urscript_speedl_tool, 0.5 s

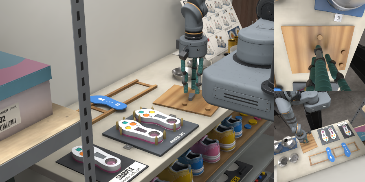R 193 694 1562, 0 100 0, 97 0 22, 34. Camera 740, -1 41 91, 100 2 0

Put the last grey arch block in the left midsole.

speedl(in_tool([-0.001, -0.001, 0.026, 0.00, 0.00, 0.00]), a=5)
rq_move(219)
